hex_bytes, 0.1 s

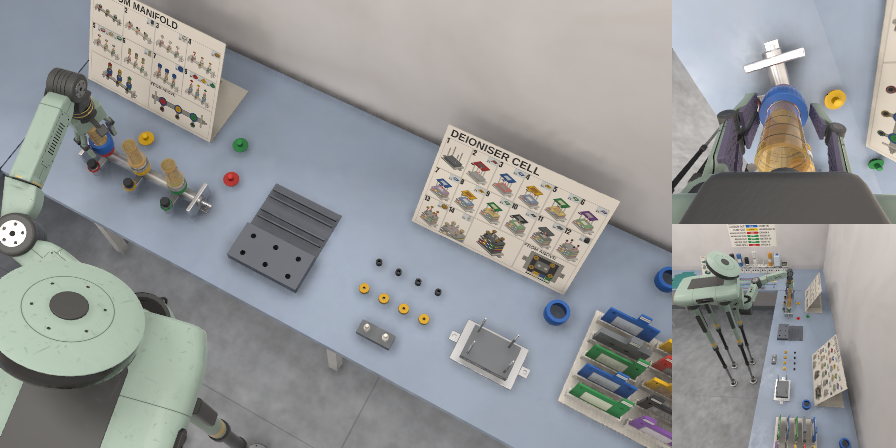R -641 1662 961, 0 100 0, 70 0 71, 66. Base. Camera 1771, -2 92 40, 100 2 0

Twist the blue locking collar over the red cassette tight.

8008008008037FE564730800800800
